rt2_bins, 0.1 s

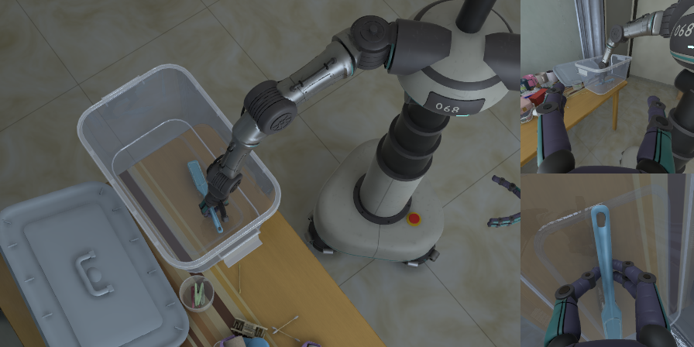R 292 -479 34, 14 -19 -97, 49 -84 23, 8, tips 0 -11 96, 8 9 96, -8 9 97. L 286 105 329, -8 -99 -7, -99 9 -11, 83, tips 0 50 96, 8 -49 97, -8 -49 97. Camera 818 -311 1611, -38 -4 -93, -14 99 2

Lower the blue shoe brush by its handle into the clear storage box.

0 128 128 126 128 128 128 255 128 128 128 128 128 128 128 128 128 128 128 128 128 128 128 0 128 128 128 128 128 128 128 128 128
